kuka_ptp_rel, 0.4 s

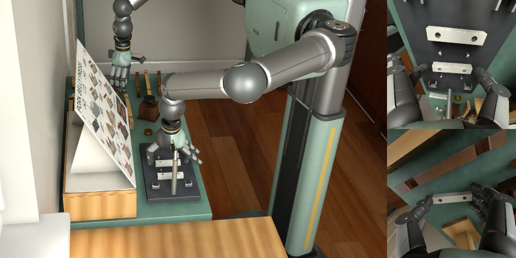R joints 95 79 -124 93 -59 0 52, 420 -538 19, 2 2 -100, 62 78 3, 76, tips 0 -46 145, 23 45 147, 0 48 147, -23 45 147. L joints 91 22 -116 101 -54 2 -27, 460 31 39, -7 -20 -98, 96 -27 -2, 93, tips 0 56 145, 23 -98 133, 0 -54 147, -23 -97 134. Torso joints 763. Base. Camera 1033 1304 1078, -38 -74 -55, -91 42 6

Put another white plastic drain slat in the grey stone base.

R: PTP_REL {A1 0.21, A2 0.15, A3 0.07, A4 0.14, A5 -0.27, A6 -0.03, A7 -0.02}
R: GRIP(60.5)
R: SET_thumb({thumb_x 0.0, thumb_y -3.8, thumb_z 0.6})
R: SET_index({index_x 0.0, index_y -2.0, index_z 0.0})
R: SET_middle({middle_x 0.0, middle_y -1.2, middle_z 0.0})
R: SET_ring({ring_x 0.0, ring_y -0.5, ring_z -1.0})
L: PTP_REL {A1 0.12, A2 0.06, A3 0.08, A4 0.13, A5 -0.10, A6 0.06, A7 0.08}
L: GRIP(93.4)
L: SET_ring({ring_x 0.0, ring_y 0.7, ring_z 1.6})
